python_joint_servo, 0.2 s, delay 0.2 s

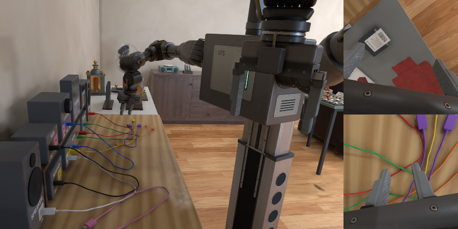R joints 111 92 -128 122 -81 -26 31, 296 -603 118, 7 -28 -96, -100 2 -8, 35. L joints 152 50 -132 117 -84 36 165, 413 397 414, 0 0 -100, -34 94 0, 110. Torso joints 782. Base. Camera 768 669 534, -49 -82 -29, -86 50 6
right.servo_j([1.940, 1.614, -2.226, 2.122, -1.414, -0.448, 0.549])
right.gripper.move(0.035)
left.servo_j([2.653, 0.874, -2.307, 2.041, -1.460, 0.636, 2.874])
left.gripper.move(0.110)
torso.move(0.782)
base.move(0.000, 0.000, 0.000)

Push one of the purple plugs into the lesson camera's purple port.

right.servo_j([1.521, 1.773, -1.996, 1.953, -1.239, -0.351, 0.602])
left.servo_j([2.649, 0.875, -2.307, 2.041, -1.460, 0.632, 2.874])
torso.move(0.783)
